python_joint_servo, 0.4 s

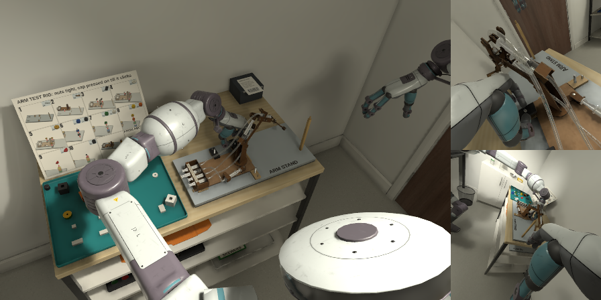R joints -22 127 52 65 149 -82 -83, 805 -449 222, 0 1 -100, 9 100 1, 119, tips 21 -14 152, 30 130 154, 6 130 155. L joints 124 37 -92 81 109 -56 -31, 857 81 41, -3 1 -100, -35 94 2, 8, tips 25 -37 133, 27 -75 135, 9 -56 78. Torso joints 290. Base. Camera -36 240 1015, 66 -9 -75, -10 -99 4
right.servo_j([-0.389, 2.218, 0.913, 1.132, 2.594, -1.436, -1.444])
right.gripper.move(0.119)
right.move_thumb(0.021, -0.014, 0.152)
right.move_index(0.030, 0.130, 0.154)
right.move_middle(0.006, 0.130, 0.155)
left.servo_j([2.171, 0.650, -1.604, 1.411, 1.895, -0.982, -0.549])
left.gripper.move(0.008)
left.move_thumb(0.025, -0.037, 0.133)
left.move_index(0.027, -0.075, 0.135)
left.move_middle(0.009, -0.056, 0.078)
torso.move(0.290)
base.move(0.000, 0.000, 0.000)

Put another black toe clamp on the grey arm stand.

left.servo_j([2.157, 0.650, -1.604, 1.410, 1.886, -0.973, -0.552])
left.gripper.move(0.000)
left.move_thumb(0.027, -0.051, 0.127)
left.move_index(0.029, -0.062, 0.128)
